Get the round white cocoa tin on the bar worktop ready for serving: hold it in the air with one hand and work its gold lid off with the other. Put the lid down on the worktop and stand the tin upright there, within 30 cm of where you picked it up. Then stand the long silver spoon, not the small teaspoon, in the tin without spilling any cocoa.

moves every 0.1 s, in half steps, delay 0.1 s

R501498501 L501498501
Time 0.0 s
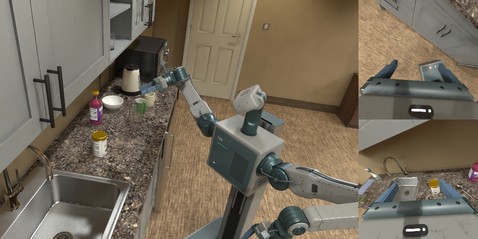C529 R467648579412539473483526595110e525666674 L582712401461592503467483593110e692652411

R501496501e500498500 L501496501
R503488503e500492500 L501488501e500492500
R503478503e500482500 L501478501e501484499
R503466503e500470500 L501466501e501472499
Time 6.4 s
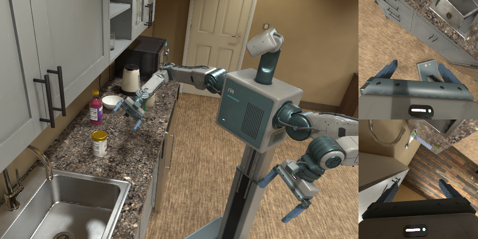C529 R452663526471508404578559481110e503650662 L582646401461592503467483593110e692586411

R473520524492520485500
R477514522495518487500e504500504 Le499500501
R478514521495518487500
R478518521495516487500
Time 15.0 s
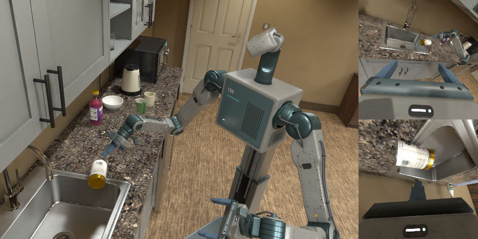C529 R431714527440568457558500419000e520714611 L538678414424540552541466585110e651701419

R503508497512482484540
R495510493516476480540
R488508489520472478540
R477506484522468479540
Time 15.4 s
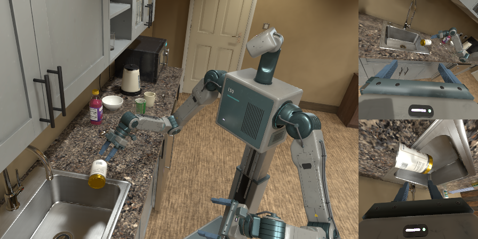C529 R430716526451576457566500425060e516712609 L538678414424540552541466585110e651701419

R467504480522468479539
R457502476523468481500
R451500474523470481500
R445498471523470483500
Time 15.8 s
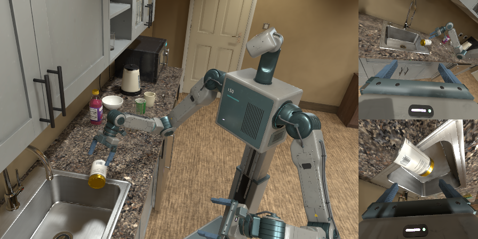C529 R424717522469587460580500440110e505709598 L538678414424540552541466585110e651701419

R442498471525470485500
R442498471526470486500
R444500473528470488500
R448502477529470489500
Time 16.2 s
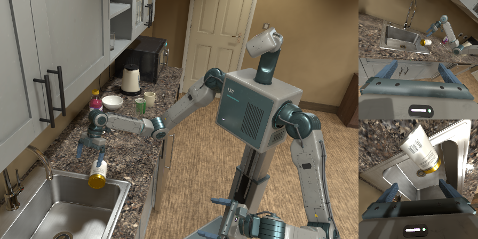C529 R413718517485594470589500455110e494701580 L538678414424540552541466585110e651701419

R452504481531468490500
R464506486531470490500
R474508490531470493500
R487512496532470494500
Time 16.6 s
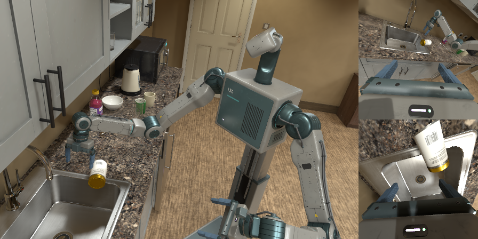C529 R405719513496599485596500473110e485690564 L538678414424540552541466585110e652701419

R500514503532470494500
R515518511534472496500
R528522517534474499500
R545528525535474500500
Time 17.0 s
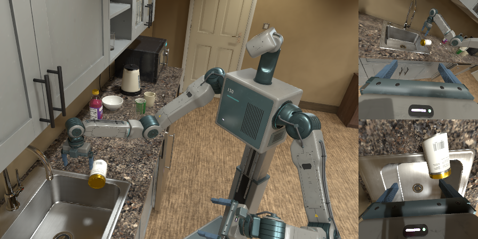C529 R405722513500600505600500491110e483684554 L538678414424540552541466585110e652701419

R558532532535474500500
R568536538537474501500
R574540541537478501500
R567544537536482503500
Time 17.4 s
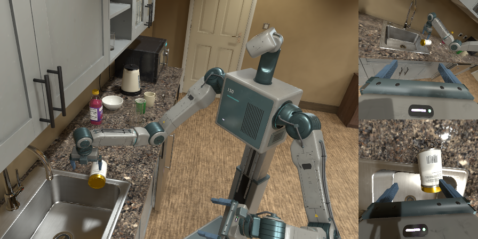C529 R415728519497596526600501507110e491692551 L538678414424540552541466585110e652701419

R552546529533488503500
R532550518530492503500
R515552511527496503500
R506550505524498503500
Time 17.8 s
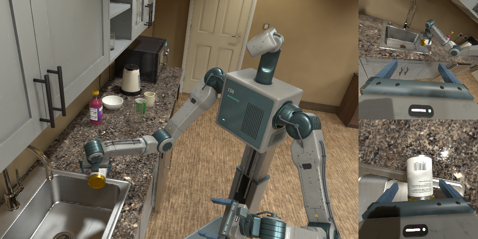C529 R423737523493589544599500514110e501700550 L538678414424540552541466585110e652701419

R500544503521500503500
R500532503517500502500
R502522504511500502500
hold
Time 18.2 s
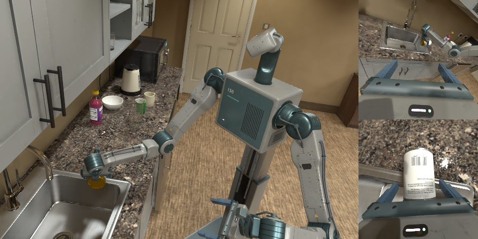C529 R423745523492583555599500515110e502700545 L538678414424540552541466585110e652701419

R503502503501500501500
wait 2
R500498503500500500460
R499498501500500500460
R501498501500500500460
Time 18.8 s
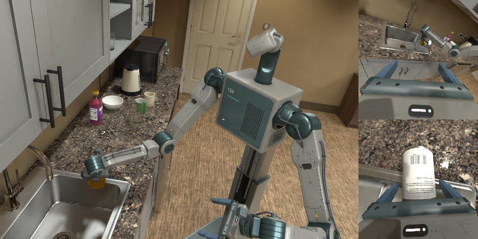C529 R424746523491582557599500515110e503700545 L538678414424540552541466585110e652701419

hold
R501498501500500500460
R500498503500500500460
R500498503500500500490
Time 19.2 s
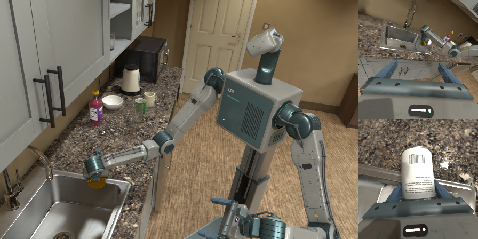C529 R424746523492582557599500515076e503700544 L538678414424540552541466585110e652701419

R500496503500500500490
R500496503500500500490 L500498503
R500490503497500500500 L495502506499502501500
R501482501494500500500 L486506509499504504500
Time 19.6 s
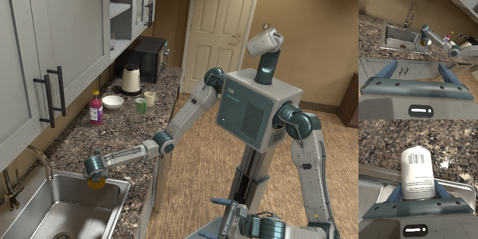C529 R423746523492582557599500515076e503699544 L538678414424540552541466585110e652701419

R501466499490500499500 L470514515500510508500
R501454493486500498500 L456522522499514513500
R498444482479502497500 L442528528498516514500
R496444466472504496500 L432530530499518516500
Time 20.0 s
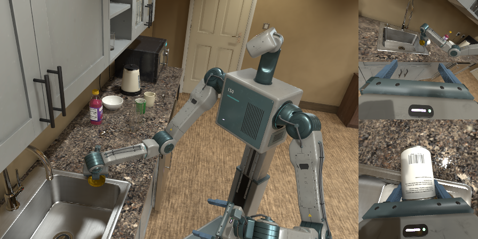C529 R423741523492585552599500515076e502700546 L534681416425537556546468583110e644705423

R495448449466506496500 L428530531499518516500
R497454435463508496500 L426528533499518516500
R503458429460510496500 L428528534498516514500
R508460432457510496500 L428524534499514516500
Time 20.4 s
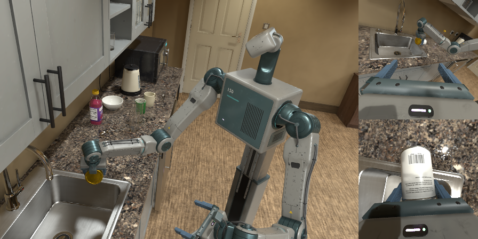C529 R422732513496594533599500511076e498696545 L520687421429529564559474576110e623712434

R514460437456510498500 L429524535499514516500
R519462441456510498500 L428522537498514514500
R525462444456510498500 L428520540499514513500
R528464449457510499500 L427518538499514513500
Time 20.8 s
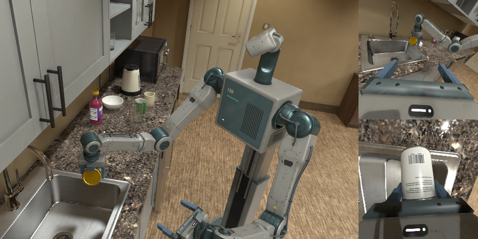C529 R424727503499599511600501505076e497696546 L508692426432524570567480572110e612713440

R532464453457510499500 L428520540500514511500
R536464457457510499500 L430518541498514511500
R541462459457510499500 L431520542499512510500
R544460461458510502500 L432518544499512510500
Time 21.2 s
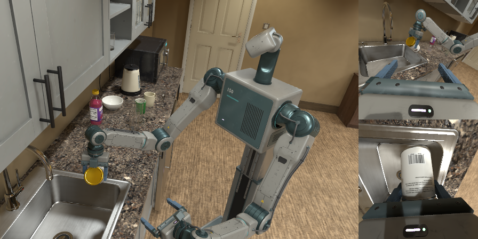C529 R429721494499599485600501499076e499700551 L495696433437519576574485565110e598712446

R544462464458510502500 L432518544499512510500
R545462466458510502500 L433518547498512509500
R544462467458510502500 L434520548498512509500
R544460467458510505500 L436522549496512507500
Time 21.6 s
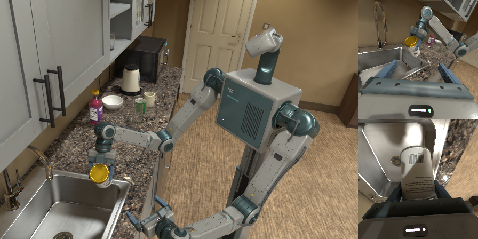C529 R436715487496592460600500492076e504705557 L482699441442516580580490559110e586708451

R544458467458510505500 L438522552496512507500
R542456466456510506500 L440522553496510507500
R540456466456510506500 L443526553495510506500
R537456466458510507500 L444528555495510506500
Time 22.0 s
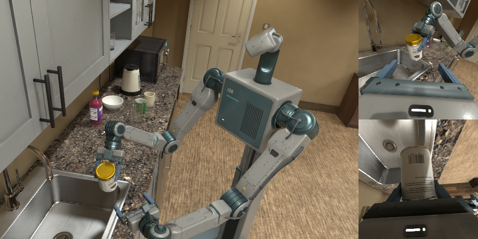C529 R443709481491578439599500486076e510711562 L471704450448515584584495553110e575702454

R531458466461510507500 L451528553493510505500
R526462469465508506500 L458528548494510503500
R519470477473506505500 L470522538494508503500
R514478485483504504500 L483516525496506502500
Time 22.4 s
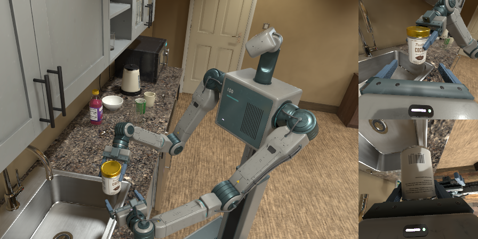C529 R448702475484561422598500480076e518716566 L461709459453516587588499548110e566695457

R508486491490502502500 L493508513
R507490495 L500500506
hold
hold
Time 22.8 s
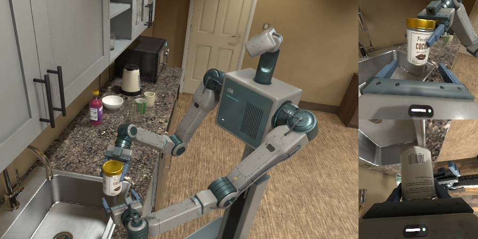C529 R450700473482554418598500478076e520717566 L458712462455517588589500545110e563692457

hold
hold
hold
hold
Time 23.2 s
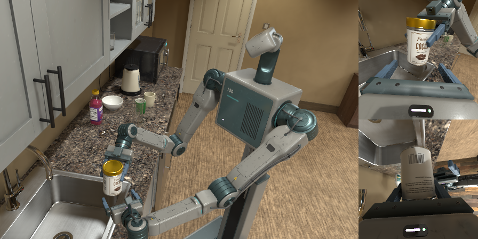C529 R450700473482554418598500478076e520717566 L458712462455517588589500546110e563692457

R506496500 L506494500
hold
L506494500
R503496500
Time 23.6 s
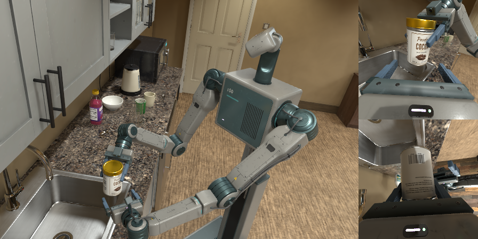C529 R450700473482554418598500478076e521717566 L458712462455517588589500546110e563692457

hold
hold
L498498514
L489498530
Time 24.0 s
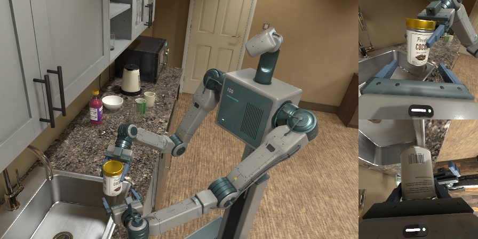C529 R450700473482554418598500478076e521717566 L459711462455517588589500546110e563692457

L474500558
L465500576
L461500584
L465500576
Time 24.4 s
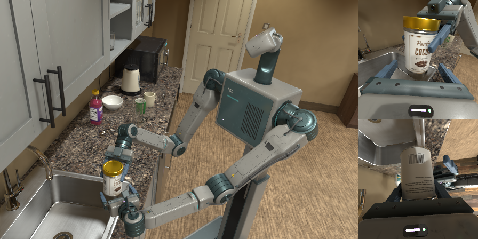C529 R450700473482554418598500478076e521717566 L454712472455517588589500546110e561691462

L475498556
L485498537
L495496517
hold
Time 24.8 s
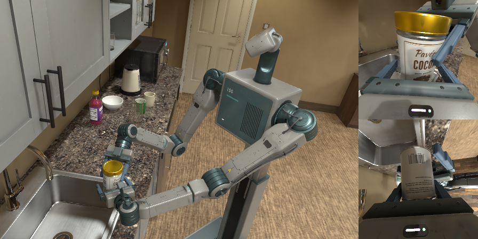C529 R450700473482554418598500478076e521717566 L448713482455517588589500546110e557689467

hold
L504496501500500500460
L504496501500500500460
L504496501500500500460
L506496500500500500460
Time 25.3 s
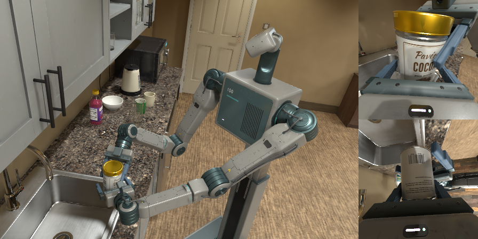C529 R450700473482554418598500478076e521717566 L448713482455517588589500546104e557689468

L506496500500500500460
L506496500499500501490
L506496500499500501490
L506496500499500501490
hold
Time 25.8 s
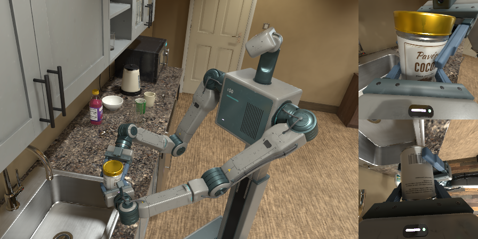C529 R450700473482554418598499478076e521717566 L448713482455518587589500546077e557689468

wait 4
R503498500500502503524
hold
hold
R501498499500500500500
R503498500
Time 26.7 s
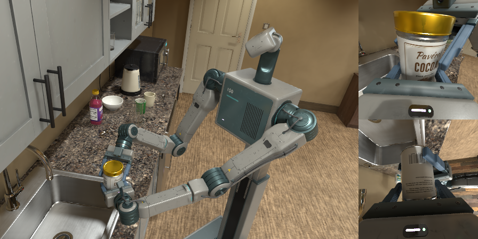C529 R450700473481554418597500478100e521717566 L448713482455518587589500546077e557689468

hold
R504490501503500500500
R504480501507500498500
R504464504513500498500
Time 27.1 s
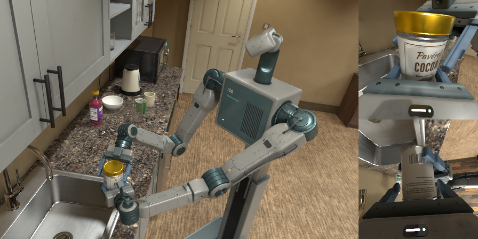C529 R450700473482554418598500478100e521717566 L448713482455518587589500546077e557689468

R505448507518500498500
R506444508521500498500
R506448508520500496500
R506464505514500497500
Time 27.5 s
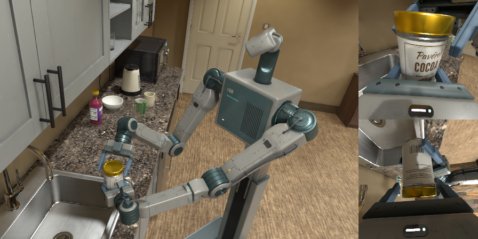C529 R450693474482562423598500478100e516714561 L448713482455518587589500546077e557689468

hold
R504490501
hold
R503496500500500500460
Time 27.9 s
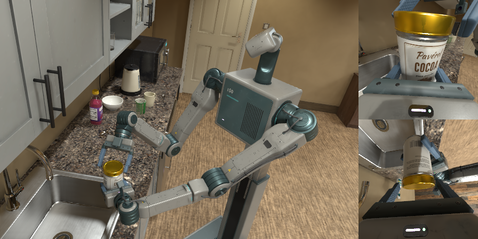C529 R450689474483567427598500478100e513711557 L448713482455518587589500546077e557689468

R503496500500500500460
R504496498500500500460
hold
hold
R501496501500500500460
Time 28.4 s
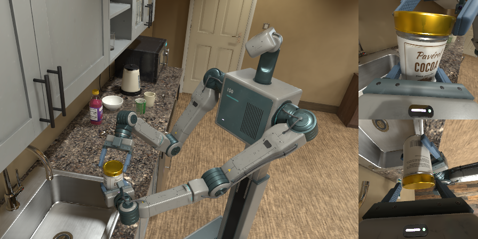C529 R450688474484567427598500478083e513711557 L448713482455518587589500546077e557689468

R503498500500500500490
R503498500500500500490
R503496500501500501490
R503492500
R503484500
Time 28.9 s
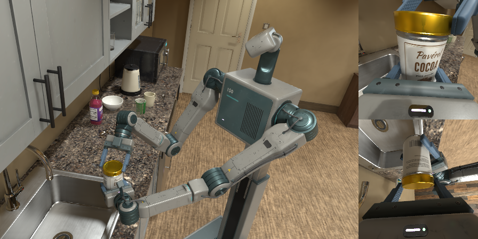C529 R450688474484567428598500478083e513711557 L448713482455518587589500546077e557689468

R503478500
R503470500499500501500
R504466501
R504464501
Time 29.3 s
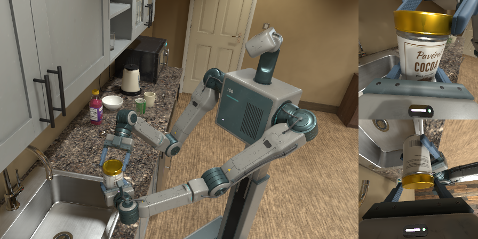C529 R450686474484567427598500478083e512710556 L448712482455518587589500546077e557689468

R504460501
R503454500
R504456501
R506468500
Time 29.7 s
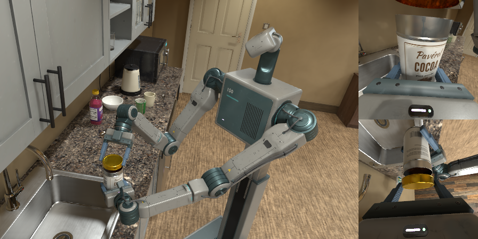C529 R450680474484567427598500478083e508708554 L448713482455518587589500546076e557689468

hold
hold
hold
R503492511500502500500
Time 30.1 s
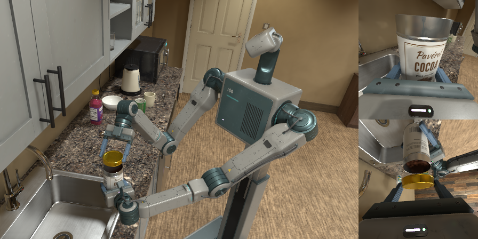C529 R450676474484567427598500478083e507706553 L448713482455518587589500546077e557689468

R504490525500504500500
R505488554500510500500
R506492576500512500500
R508508597500516500500
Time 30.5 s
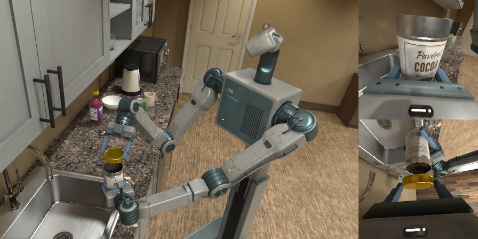C529 R450675480481567428597500474083e506707556 L448713482455518587589500546077e557689468

R507526610500516500500
R507550610500516500500
R507568607500514500500
R507582599500514500500
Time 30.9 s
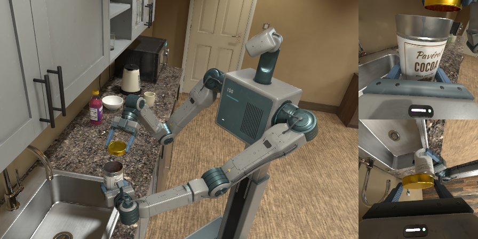C529 R451681498474567430594500465083e505710580 L448713482455518587589500546077e557689468

R505590595500514500500
R505594589500514500500
R505598586500512500500
R504600585500512500500
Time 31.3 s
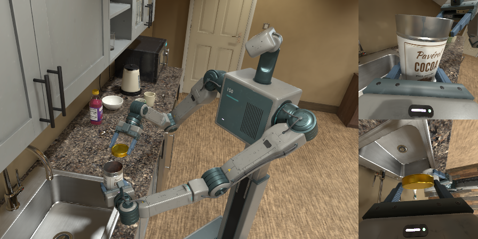C529 R451697515468567433590500457083e512710611 L448713482455518587589500546077e557689468

R504602585500512500500
R502602583501512501500
R503602582501514501500
R501602582501514501500
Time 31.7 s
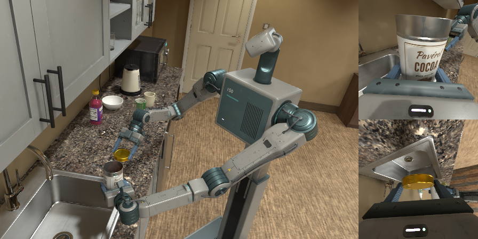C529 R451717531463567435587500450083e523701639 L448713482455518587589500546077e557689467

R501602582500514500500
R499598581500514500500
R499594578500514500500
R499584567500514500500
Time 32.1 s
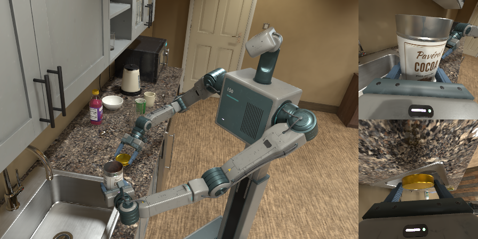C529 R451733544458567438583500444083e529696648 L448713482455518587589500546077e557689467

R499574551501512501500
R500558530
R501546514
R502530504
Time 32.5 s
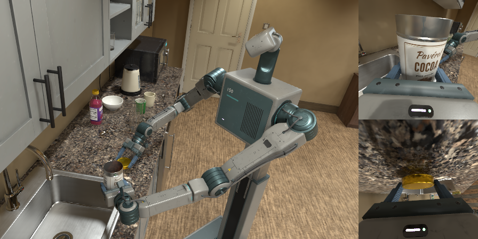C529 R450746552454567441579500439083e535696651 L448713482455518587589500546077e557689467

R503518500
hold
hold
hold
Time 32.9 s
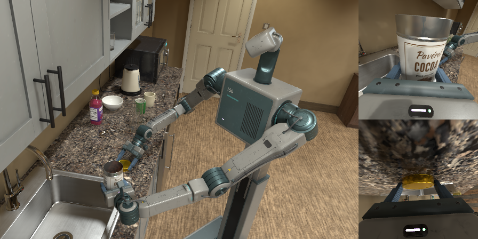C529 R450750552454567441579500439083e537698649 L448713482455518587589500546077e557689467

R504502501500500500517
hold
hold
R503498500
R501496499
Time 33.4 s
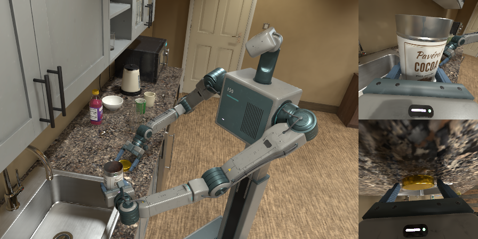C529 R450750553454567441579500439100e537698650 L448713482455518587589500546077e557689467

R501488499
R501476496
R502452483500498500500
R504432466500494500500
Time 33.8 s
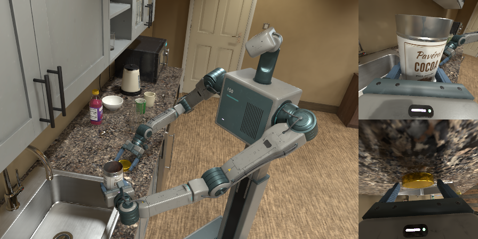C529 R450747552454567441579500439100e536697650 L448713482455518587589500546077e557689467

R507414439500488500500
R508408418500482500500
R509404399500474500500
R510406389500470500500
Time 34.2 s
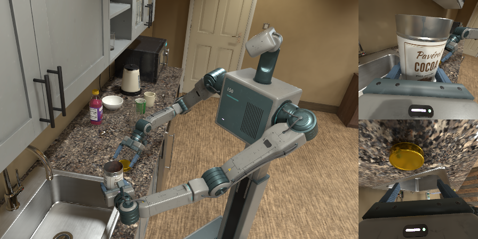C529 R451734542459567438583500445100e531698647 L448713482455518587589501546077e557689467

R511406388500468500500
R512408389500468500500
R511408391499472501500
R511408391499476501500
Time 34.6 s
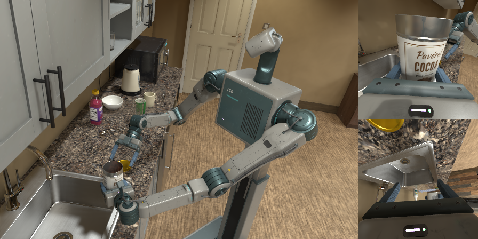C529 R452719522472567432592500462100e524708629 L448713482455518587589500546077e557689467

R510406389500482500500
R508404388500484500500
R507406386500488500500
R507412389500488500500
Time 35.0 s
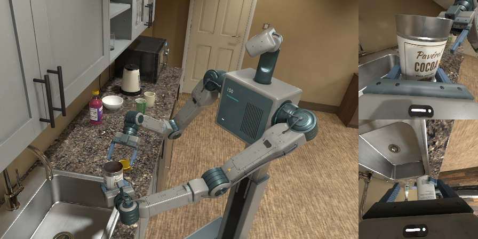C529 R453703503479567428596500472100e517715601 L448713482455518587589500546077e557689468

R506432396500492500500
R502458409500494500500
R500494426
R496520439
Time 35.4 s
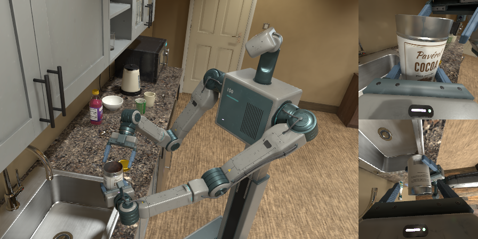C529 R453693485483567428597500477100e513715573 L448713482455518587589500546077e557689468

R495536452
R494540459
R496532469
R498522479
